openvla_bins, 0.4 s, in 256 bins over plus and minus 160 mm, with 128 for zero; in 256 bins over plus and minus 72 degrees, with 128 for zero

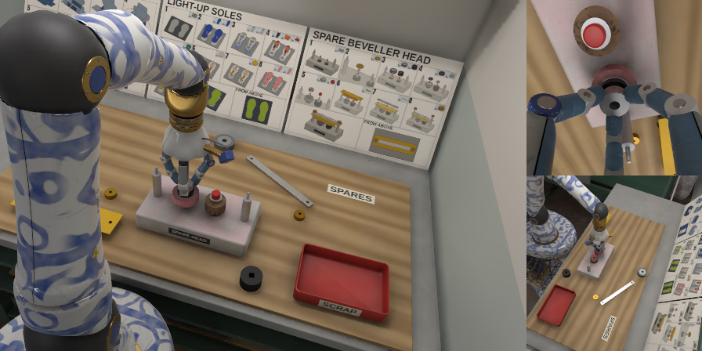R -159 14 849, -13 73 67, -85 27 -46, 23, tips 0 -19 146, 17 9 146, -17 10 145. Base. Camera 721, 13 -73 -67

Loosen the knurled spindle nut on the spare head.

128 127 128 132 106 107 45 128 115 134 144 139 137 112 135 136 128 128 128
